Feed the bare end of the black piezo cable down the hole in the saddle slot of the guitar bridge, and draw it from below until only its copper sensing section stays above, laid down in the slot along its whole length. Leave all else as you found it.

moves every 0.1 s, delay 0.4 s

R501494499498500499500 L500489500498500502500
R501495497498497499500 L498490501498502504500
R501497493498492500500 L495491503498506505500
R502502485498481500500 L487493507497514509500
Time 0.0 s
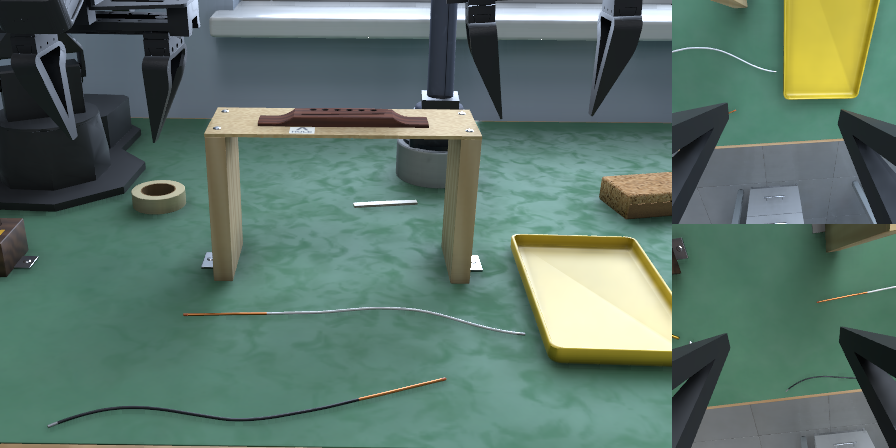C526 R456557398499600501600501491066 L541549394501600501600499491066

R503508475498470501493 L478494512496522513497
R503511468498463501500 L470492517495529518500
R503513466498461502483 L466487521494533521490
R503511470498467501500 L466483523492533522500
R503508477498476501478 L468481522491531522496
R502504483497483500500 L469479523490530522500
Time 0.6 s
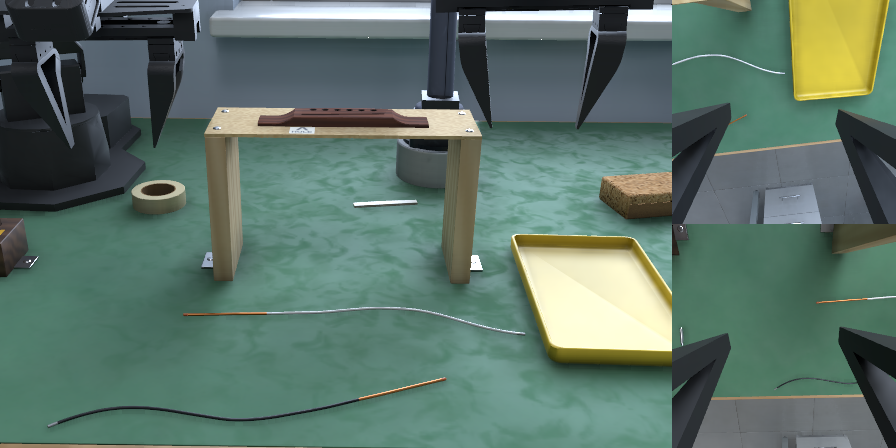C526 R456559396498600501600501508061 L538552395497600500598503480063

R502501486497488500485 L470478525489531522500
R502501485498486500500 L469475527486532524500
R501503482498481501500 L469473529484533525500
R501509476499471501500 L469471529481533526500
R501515469499461502500 L471469530479532527500
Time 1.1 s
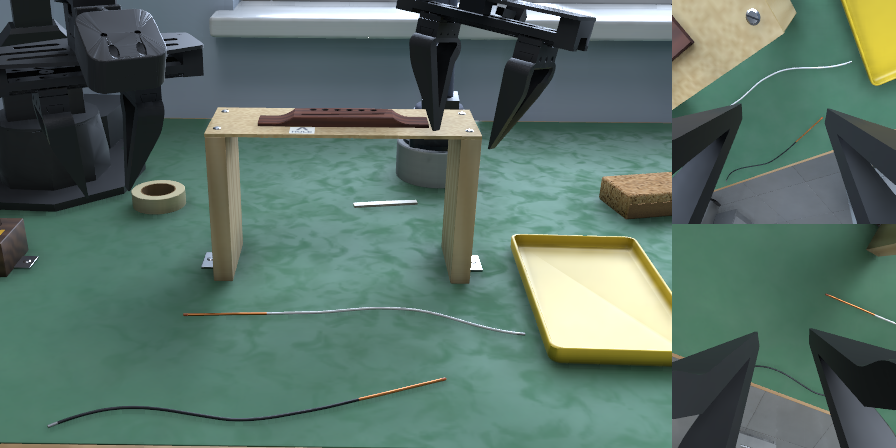C526 R457564387496600500587504549028 L525556402476597500578519440050

R501520463500453503500 L474468528478530527500
R501524460500448504500 L476469529477528526500
R500527460501445504500 L482470523479522522500
R499530460501445504500 L488470517483516518500
R498530463501449504500 L494471512489509513500
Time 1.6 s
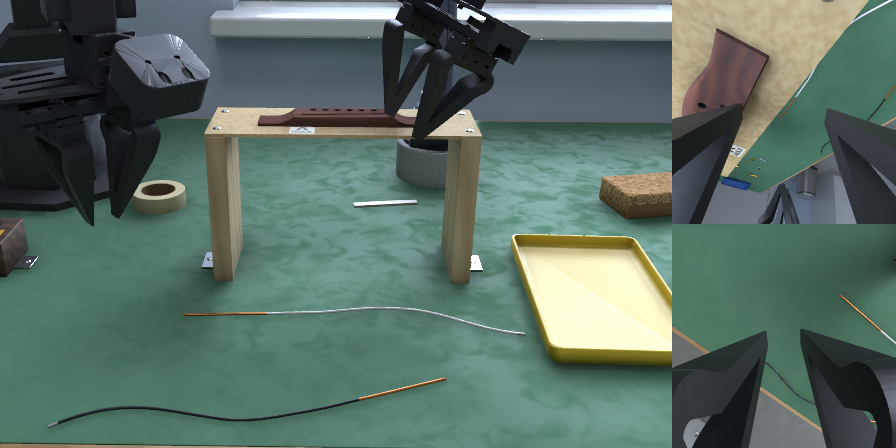C526 R457569382494600499567504574020 L514555411451587499537520409050

R498529468501457503500 L498472507494505510500
R498524475500469502500
R499517482499481501500
R499508488498490500500
R500501491
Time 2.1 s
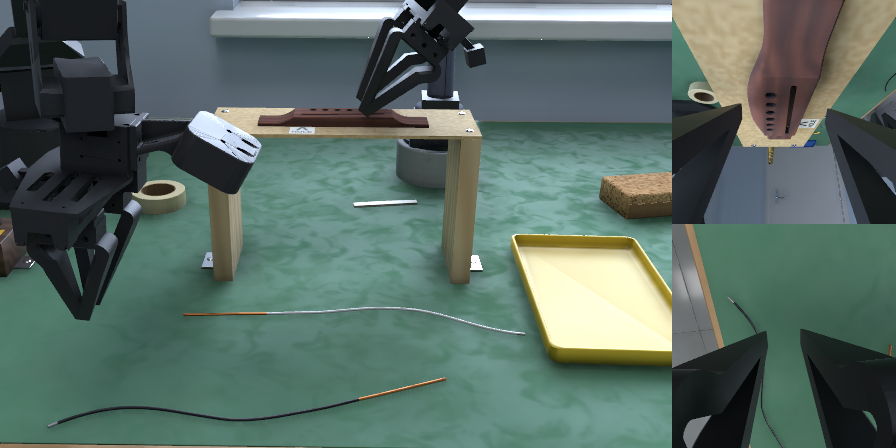C526 R457581369490599497499502600020 L506553419433574498505501400050

hold
hold
R501494494498500499497
R506498493498502499500
R511502491498503499500
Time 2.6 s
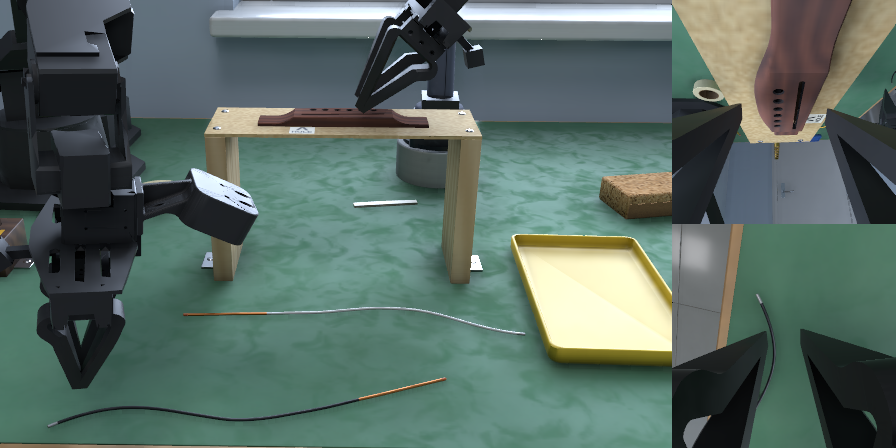C526 R456590364488599497470500595020 L506553420431572498503500400050

R513506492498504499500
R513508493498504499500
R509509496
R505508497498502500500
R502504497
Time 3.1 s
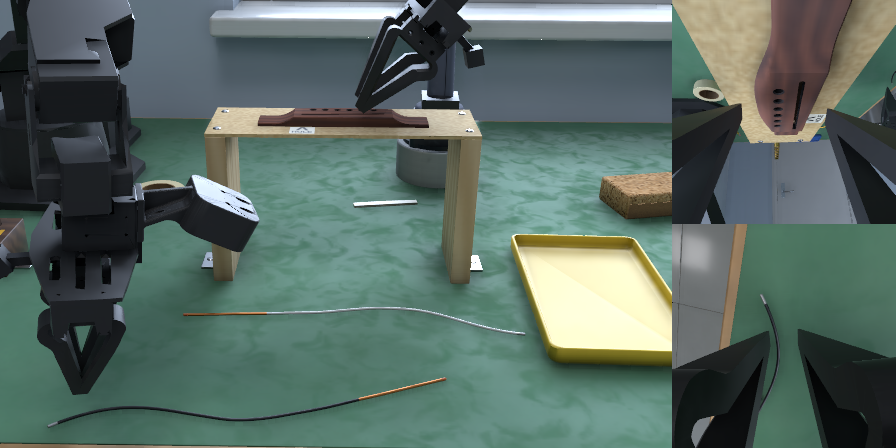C526 R457591363489599496471500596017 L506553420431572498503500400050

R501501499499500500500
R501499499
hold
hold
R501500499
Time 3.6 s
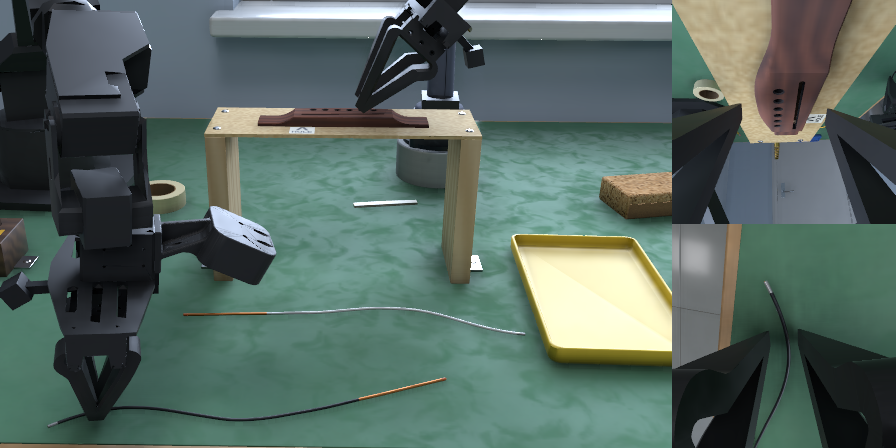C526 R459595362488599497475500597017 L506553420431572498503500400050

R501502499
hold
hold
R502501500
R504500500
R504501500
R504502499500500500493
hold
hold
R503502501
R503502501500500500492
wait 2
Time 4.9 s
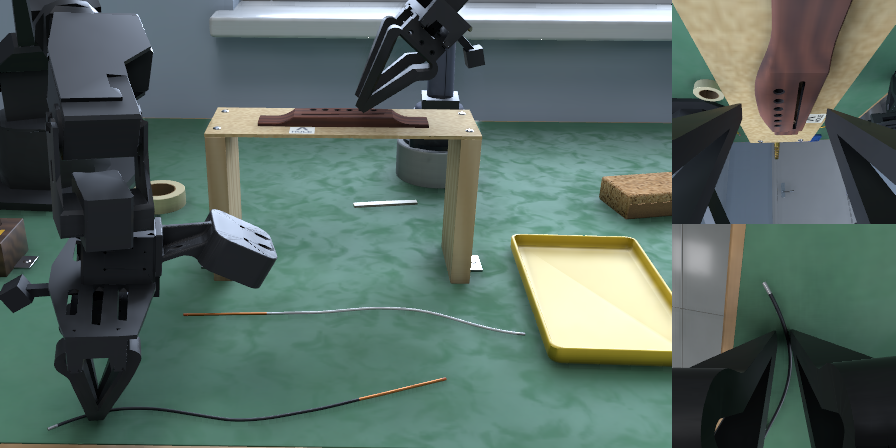C526 R459596361488599496475501597008 L506553420431572498503500400050

hold
hold
hold
hold
hold
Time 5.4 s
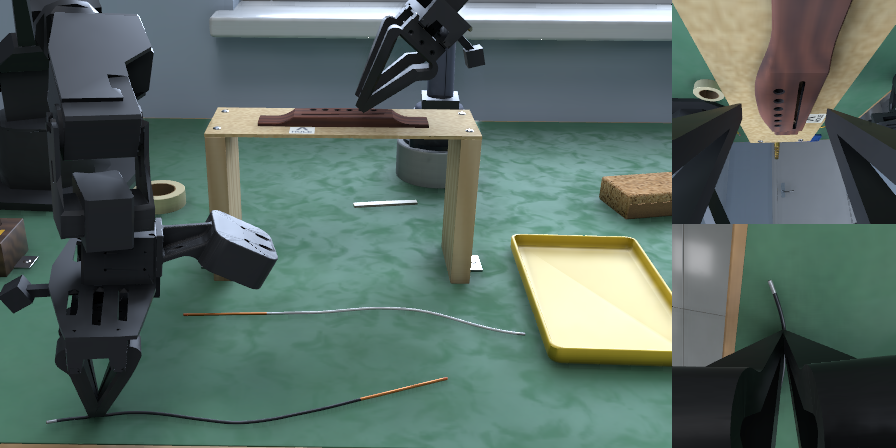C526 R459596361488599495475501597000 L506553420431572498503500400050

hold
hold
hold
hold
hold
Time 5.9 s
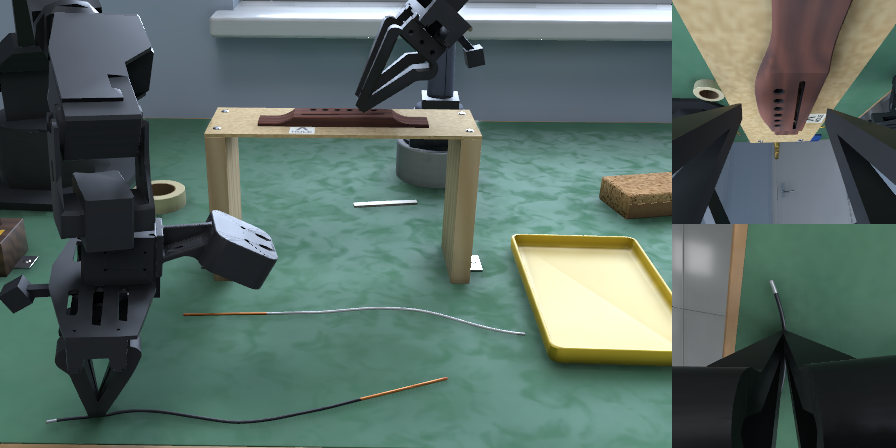C526 R459596361488599495475502597000 L506553420431572498503500400050

hold
R503497502
R503491502
R506478504
R509465506
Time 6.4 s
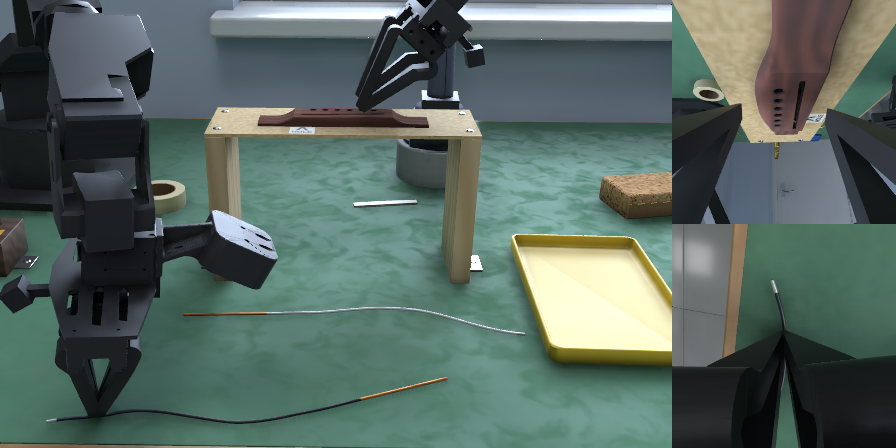C526 R459596361488599495475502597000 L506553420431572498503500400050

R515454507
R520445508
R520444506
R518450504
R513460501
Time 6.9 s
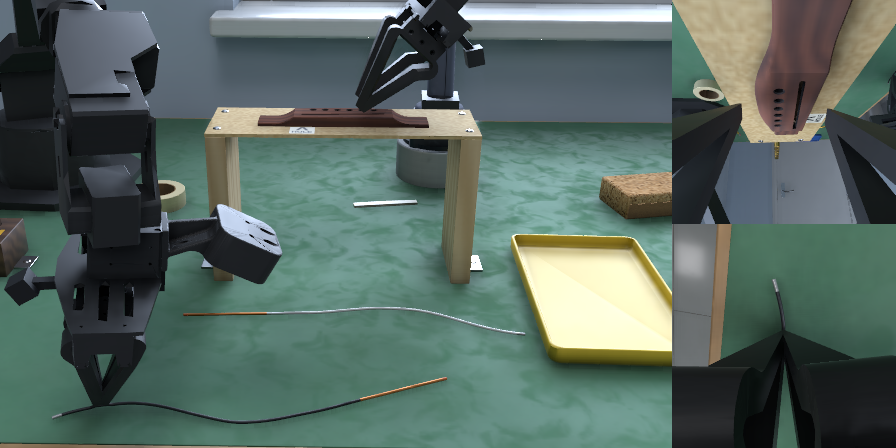C526 R460594364486599500475497597000 L506553420431572498503500400050

hold
hold
hold
hold
hold
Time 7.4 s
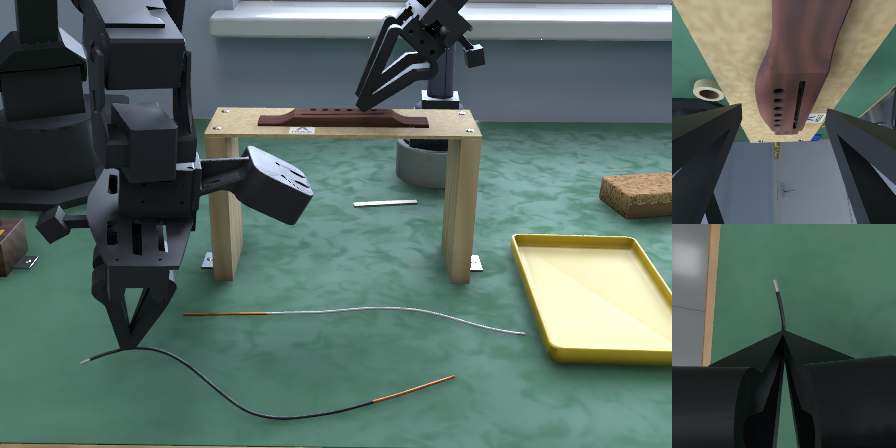C526 R464585367485599500475496597000 L506553420431572498503500400050

hold
R505469496495500496500
R505462498
R507451504496501493500
R510442511496502489500
R517435524497503484500
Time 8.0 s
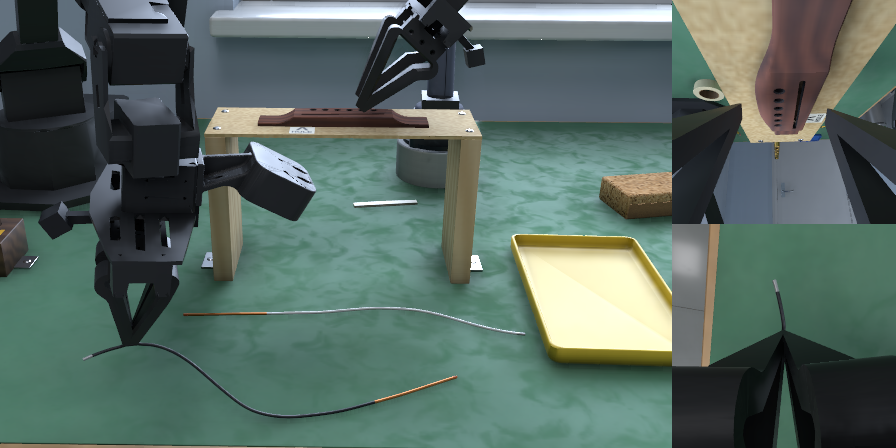C526 R465585368485599500475496597000 L506553420431572498503500400050

R522433536499505479500
R525435546501506477500 L500475501498500505500
R528436552502506475500
R528438555502506474500
R528439557502506474500
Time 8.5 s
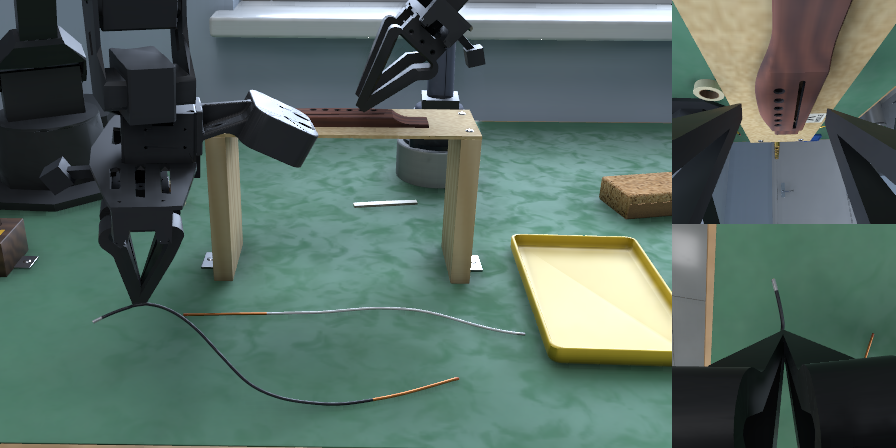C526 R467576371493600501477497597000 L506553420431572498503500400050

R528440555502507473500
R529442554502507473500
R528448551503507471500
R528456548503508469500
R526466543504509466500
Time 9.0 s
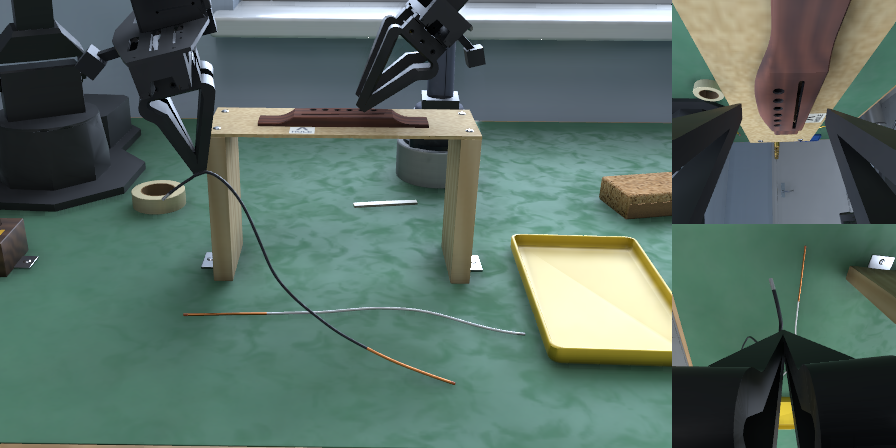C526 R477558389522597507484496599000 L506553420431572498503500400050

R525474538505509464500
R521481533505509464500 L500475501
R517486528505510467500
R512491521504509473500
R509494515503508480500
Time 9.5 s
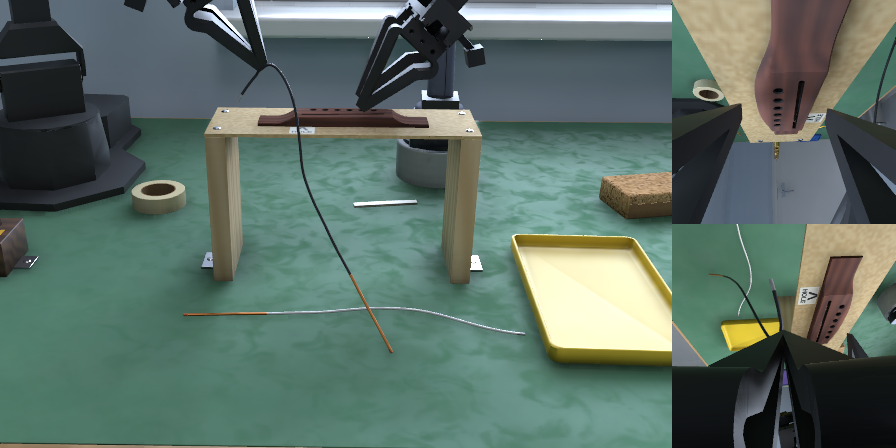C526 R487543407556583510493493599000 L506553420431572498503500400050

R505496509501505487500
R503496505
R501494503
hold
hold
